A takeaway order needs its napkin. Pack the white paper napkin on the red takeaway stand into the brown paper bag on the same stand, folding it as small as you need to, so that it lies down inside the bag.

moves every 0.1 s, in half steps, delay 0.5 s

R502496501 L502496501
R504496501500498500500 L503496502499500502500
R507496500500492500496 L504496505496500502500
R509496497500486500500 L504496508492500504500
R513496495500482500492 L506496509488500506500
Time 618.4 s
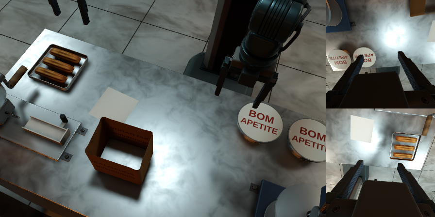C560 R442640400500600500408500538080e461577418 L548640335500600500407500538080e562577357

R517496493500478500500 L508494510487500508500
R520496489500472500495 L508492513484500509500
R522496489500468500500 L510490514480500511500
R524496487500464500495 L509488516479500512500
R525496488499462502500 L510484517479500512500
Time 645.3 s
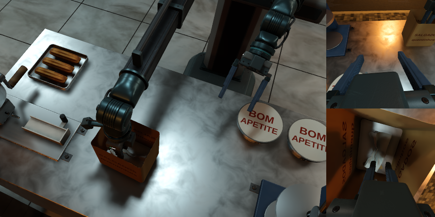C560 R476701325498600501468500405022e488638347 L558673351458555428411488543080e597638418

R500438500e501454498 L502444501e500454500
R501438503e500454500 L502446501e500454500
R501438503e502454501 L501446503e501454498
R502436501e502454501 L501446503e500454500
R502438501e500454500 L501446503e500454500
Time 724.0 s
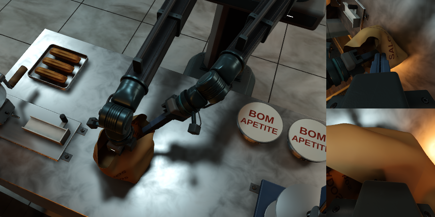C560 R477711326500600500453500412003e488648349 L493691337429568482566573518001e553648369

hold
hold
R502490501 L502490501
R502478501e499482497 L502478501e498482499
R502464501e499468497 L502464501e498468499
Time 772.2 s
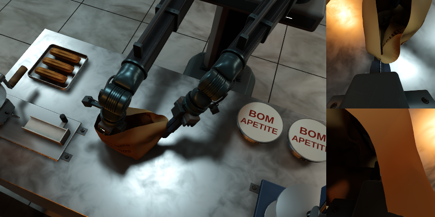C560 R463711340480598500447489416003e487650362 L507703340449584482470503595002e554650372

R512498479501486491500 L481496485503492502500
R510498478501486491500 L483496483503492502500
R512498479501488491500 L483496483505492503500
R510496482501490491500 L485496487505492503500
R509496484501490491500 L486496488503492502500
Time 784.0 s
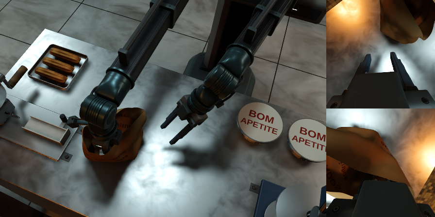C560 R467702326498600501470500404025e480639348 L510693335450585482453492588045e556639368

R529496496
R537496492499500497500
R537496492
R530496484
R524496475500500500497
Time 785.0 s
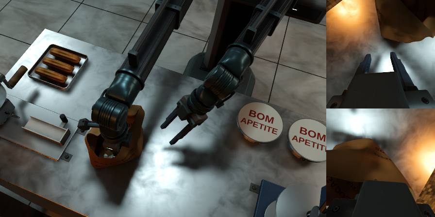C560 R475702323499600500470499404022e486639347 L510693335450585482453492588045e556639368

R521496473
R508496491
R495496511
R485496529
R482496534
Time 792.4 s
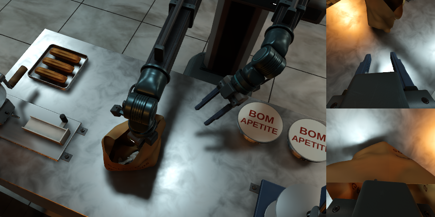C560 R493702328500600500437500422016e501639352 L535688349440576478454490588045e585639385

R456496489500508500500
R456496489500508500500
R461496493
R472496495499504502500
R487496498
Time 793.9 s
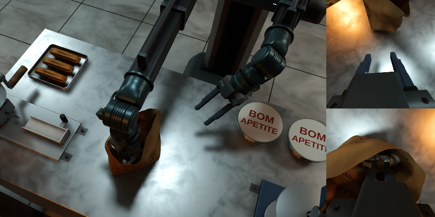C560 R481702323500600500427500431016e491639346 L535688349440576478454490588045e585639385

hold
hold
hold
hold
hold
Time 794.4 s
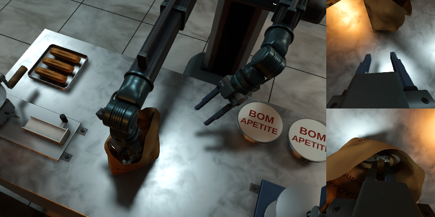C560 R481702323500600500427500431016e491639346 L535688349440576478454490588045e585639385

R500496500500504500500
R498496499500510500500
R495496497500518500500
R492496497500522500500
R491496496500528500500
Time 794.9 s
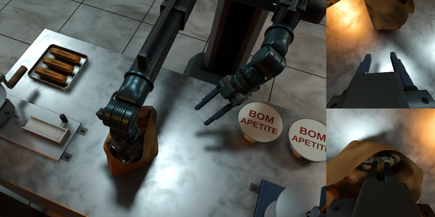C560 R481702323500600500427500431016e491639346 L535688349440576478454490588045e585639385

R491496496500532500500
R489496495500536500500
R489496495500536500500
R489496495500536500500
R489496495500536500500
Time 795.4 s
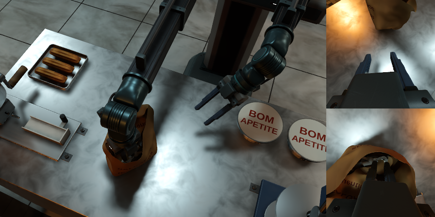C560 R480702322500600500419500442016e490639345 L535688349440576478454490588045e585639385

R489496495500536500500
R490496493500536500500
R490496493500536500500
R489496495499536502500
R489496495499536502500
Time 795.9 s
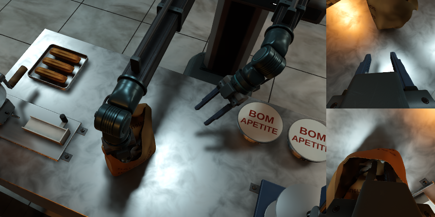C560 R477702320500600500404500471016e487639343 L535688349440576478454490588045e585639385

R491496496500534500500
R491496496500530500500
R492496497500524500500
R494496498500518500500
R496496499500514500500
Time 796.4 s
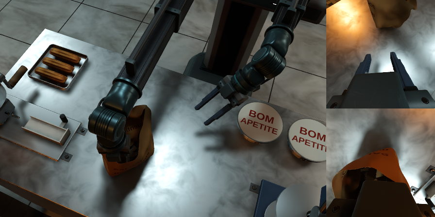C560 R473702318500600500400500504016e485639341 L535688349440576478454490588045e585639385

hold
hold
hold
hold
hold
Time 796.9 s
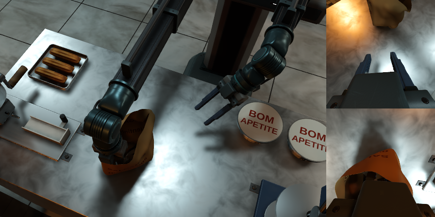C560 R471702317500600500404500527016e482639340 L535688349440576478454490588045e585639385

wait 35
R503496509500510500504
R506496516500520500500
R506496523500528500500
R506496526500532500500
R507496525500530500500
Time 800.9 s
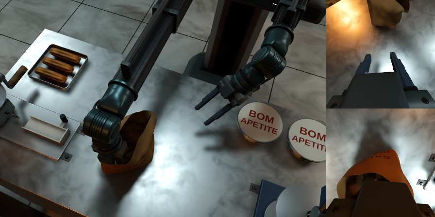C560 R471702317500600500404500529016e482639340 L535688349440576478454490588045e585639385

R506496519500524500500
R504496512499514502500
hold
hold
hold
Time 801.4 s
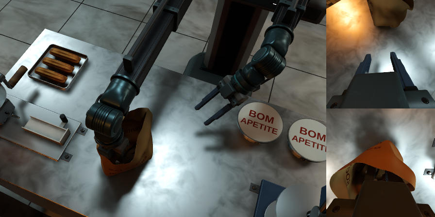C560 R472702321500600500413500549020e483639344 L535688349440576478454490588045e585639385

hold
hold
hold
hold
hold
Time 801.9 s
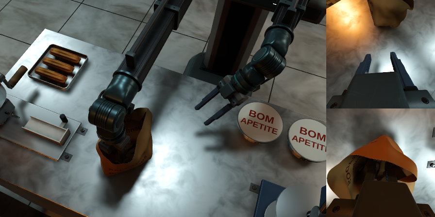C560 R473702323500600500417500556020e484639346 L535688349440576478454490588045e585639385

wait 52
R502498501 L501498503
R502506501e497510498 L501506503e501510498
R501512503e497516498 L502512501e501516498
R501510503e497514498 L502510501e499514497
hold
hold
hold
hold
R508496513499498497500
R518496527499496497497
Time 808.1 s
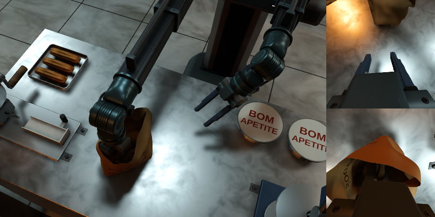C560 R473705323500600500417500556020e484642346 L535690349440577478454490588045e585642385

R526496543498492496500
R532496552499490494500
R535496555497490493500
R534496553497490493500
R529496547498490496500
R523496533498494496497
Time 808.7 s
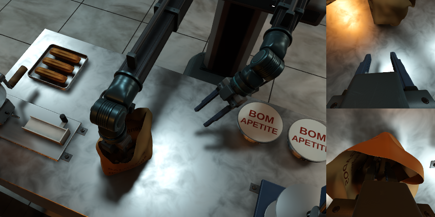C560 R474705326501600500416501555020e485642349 L535690349440577478454490588045e585642385

R524496511498504496500
R525496493498516496500
R527496485497520498500
R527496485497520498500
R527496485498520496500
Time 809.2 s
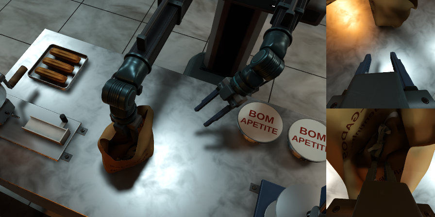C560 R483705339506600498412506547017e490642363 L535690349440577478454490588045e585642385

R526496484496520495500
R526496484496520495500
R527496485498520496500
R527496485498522496500
R527494485496522495500
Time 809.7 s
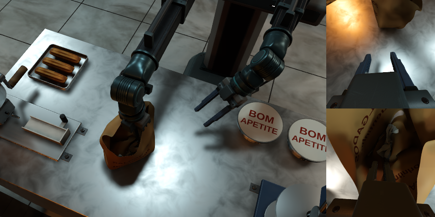C560 R489705338508600495418510557014e495642364 L535690349440577478454490588045e585642385

R527494485496520495500
R526494484498520496500
R526494484498520496500
R522494486498518496500
R504496491501512498500
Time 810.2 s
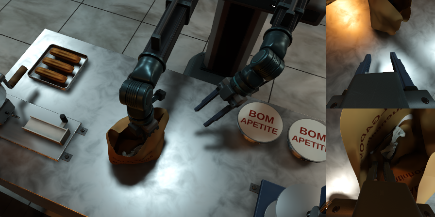C560 R496704333511599491431514571014e499642362 L535690349440577478454490588045e585642385

R479498495505504503500
R458500498509500508500
R448502498512500511500
R445500496512500511500
R446500497512500511500
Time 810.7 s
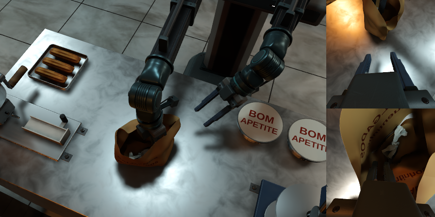C560 R502704328512598486445518582014e504642361 L535690349440577478454490588045e585642385

R454498500510500510500
R467496499507500507500
R481496499504500505500
hold
hold
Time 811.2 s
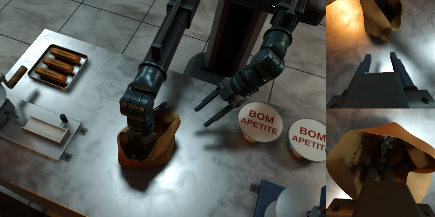C560 R492705327506600494446508584014e498642354 L535690349440577478454490588045e585642385

hold
hold
hold
hold
hold
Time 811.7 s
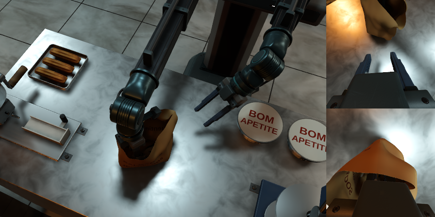C560 R484705326500600500446500584014e494642350 L535690349440577478454490588045e585642385

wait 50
R492496497
R482496490497500501500
R471496482496500502500
R464496478495500504500
R458496473492500504500
R454496471492500504500
R454494471492500504500
R457494470492500504500
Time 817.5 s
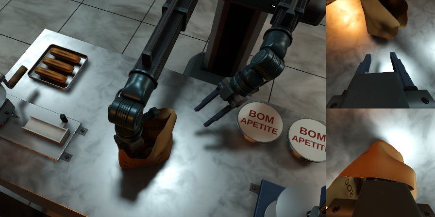C560 R483705325500600499446501584014e493642349 L535690349440577478454490588045e585642385

R458494473492500504500
R459494474492500504500
R468494480
R479494485496500502500
R490494493
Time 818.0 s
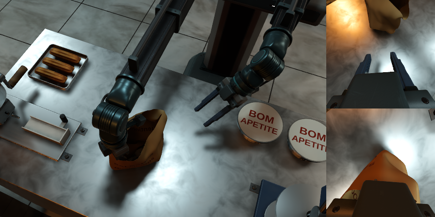C560 R472705318497600493446504584014e485642345 L535690349440577478454490588045e585642385

hold
R501496503
hold
hold
hold
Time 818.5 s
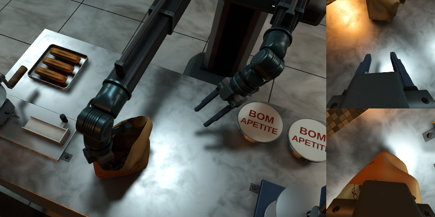C560 R462704312494599488446507584014e478642342 L535690349440577478454490588045e585642385

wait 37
R498496506500502500500
R495496511500506500500
R489496516502512501500
R488496521503516499500
R486496524503518499500
R487496525504518501500
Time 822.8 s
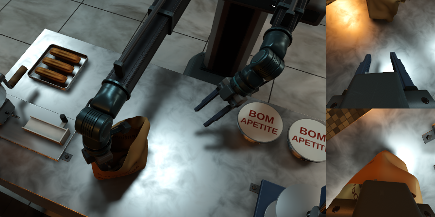C560 R462704311494599488446507584014e478642342 L535690349440577478454490588045e585642385

R489496526504518501500
R491496528503518499500
R492496529502518501500
R495496525503516502500
R496496519502512501500
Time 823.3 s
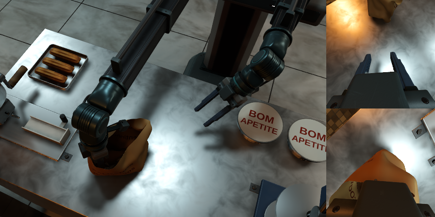C560 R459704316492599491457505590014e476642344 L535690349440577478454490588045e585642385

R497496515502510501500
hold
R505496503501500498500
R518496503501496496500
R532498503502494494500
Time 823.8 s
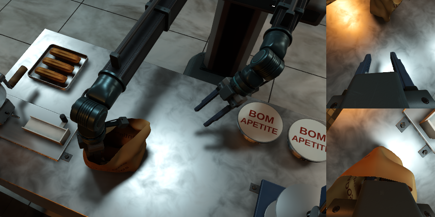C560 R456705323491599495471502596014e475642348 L535690349440577478454490588045e585642385

R547498503505492493500
R552498502506490492500
R549496502504490491500
R539496503503492492500
R525496503
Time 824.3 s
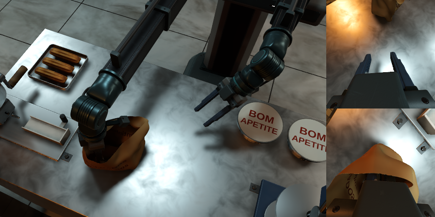C560 R458705324492600496473502596014e475642349 L535690349440577478454490588045e585642385

hold
hold
hold
hold
hold
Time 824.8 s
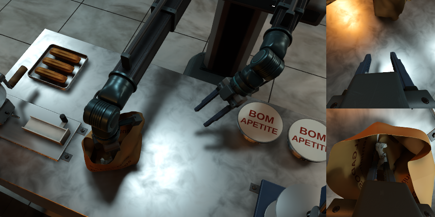C560 R470705324499600500466500594014e481642348 L535690349440577478454490588045e585642385

hold
hold
hold
hold
hold
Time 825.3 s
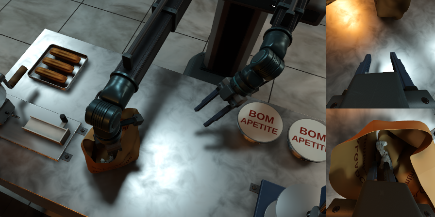C560 R470705324499600500465500594014e482642347 L535690349440577478454490588045e585642385

hold
hold
hold
hold
hold
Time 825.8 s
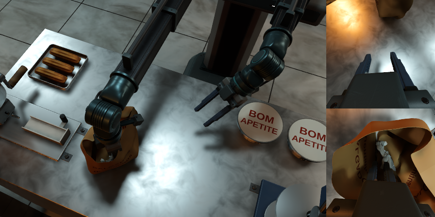C560 R470705324499600500465500594014e482642347 L535690349440577478454490588045e585642385

hold
hold
hold
hold
hold
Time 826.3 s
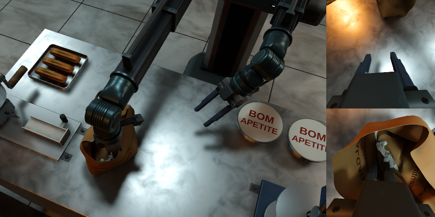C560 R470705324499600500465500594014e482642347 L535690349440577478454490588045e585642385

hold
hold
hold
hold
hold
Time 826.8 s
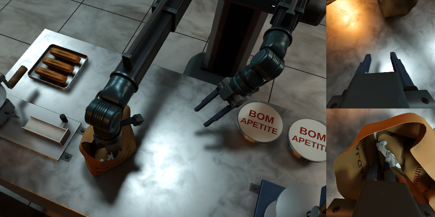C560 R470705324499600500465500594014e482642347 L535690349440577478454490588045e585642385

hold
hold
hold
hold
hold
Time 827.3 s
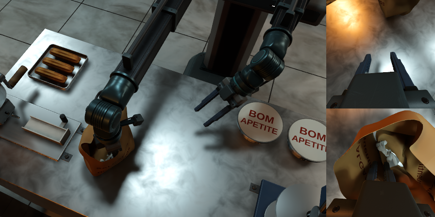C560 R470705324499600500465500594014e482642347 L535690349440577478454490588045e585642385

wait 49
R499496502500494500500
R497496505500486500500
R495496507501478498500
R494496508501470498500
R493496510500466500500
R492496512500462500500
R492496512500462500500
R490496510500462500500
R490496510500462500500
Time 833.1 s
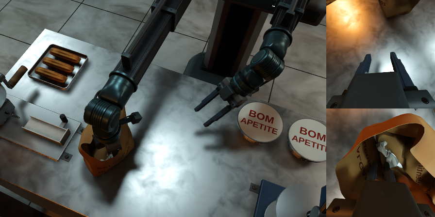C560 R470705325500600500457500590014e481642348 L535690349440577478454490588045e585642385

R492496509500462500531
R493496510498464499500
R493496510498466499500
R494496508500474500500
R498496503500482500540
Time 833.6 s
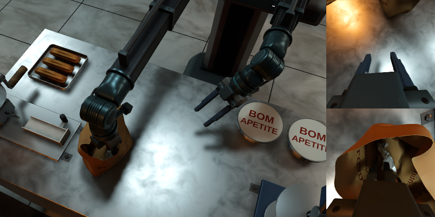C560 R467705327500600500430500571014e479642350 L535690349440577478454490588045e585642385

R501496503500490500540
R501496503500498500533
hold
hold
hold
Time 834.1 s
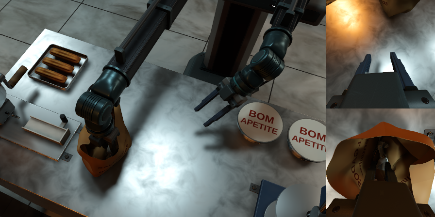C560 R465705329501600500411501546027e477642352 L535690349440577478454490588045e585642385

hold
hold
hold
hold
hold
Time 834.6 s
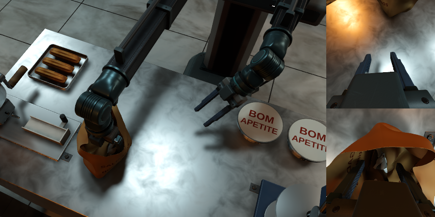C560 R465705329501600500409501542074e477642352 L535690349440577478454490588045e585642385

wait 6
R504496501500504500500
R507496497500508500500
R511496495500514500500
R513496492499518502500
R516496491499524502500
R517496490500530500500
R517496490500534500500
R517496490500536500500
R518496491500536500500
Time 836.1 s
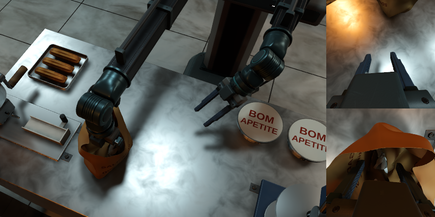C560 R466705329501600500412501548074e478642351 L535690349440577478454490588045e585642385

R518496491500538500500
R518496488500538500500
R517496490500538500500
R516496491500538500500
R515496493500538500500
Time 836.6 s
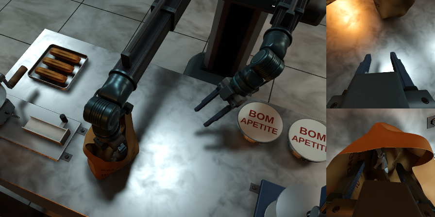C560 R470705326500600500428500570074e482642349 L535690349440577478454490588045e585642385

R512496494499538502500
R508496496499538502500
R504496498500538500500
R502496501500538500500
R501496503500538500500
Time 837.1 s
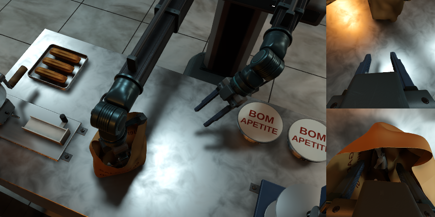C560 R474705323500600500457500590074e485642346 L535690349440577478454490588045e585642385

R501496503500536500500
R502496501500534500500
R502496501500530500500
R502496501499526502500
R501496503499522502500
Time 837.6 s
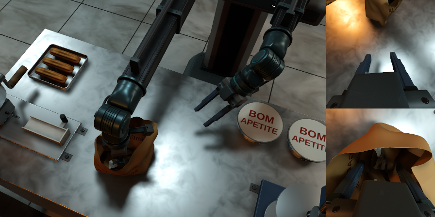C560 R476705321500600500490500600074e487642344 L535690349440577478454490588045e585642385

R501496503500516500500
R499496502500512500500
R500496500
R502496501
hold
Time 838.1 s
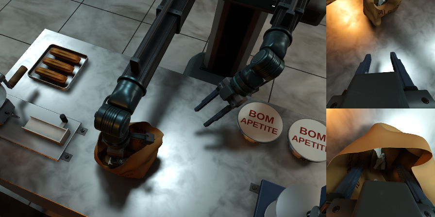C560 R476705321500600500520500598074e487642344 L535690349440577478454490588045e585642385

hold
hold
hold
hold
hold
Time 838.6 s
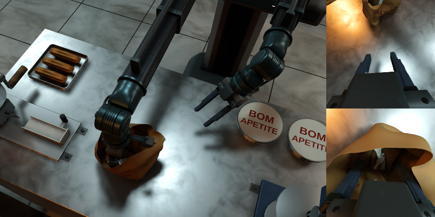C560 R476705321499600500529500596074e487642344 L535690349440577478454490588045e585642385

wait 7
R501496503500500500497
R502496504
R502496504
R502496504500500500497
hold
R502496504500500500497
R502496504
R502496504500500500497
hold
R501496503498500499497
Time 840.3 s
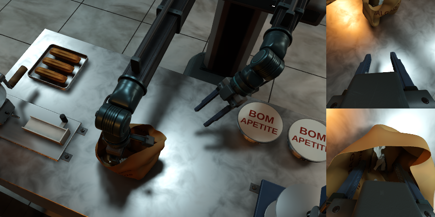C560 R476705322499600500529500596068e487642345 L535690349440577478454490588045e585642385

hold
R501496503500500500497
R502496501
R502496501500500500497
hold
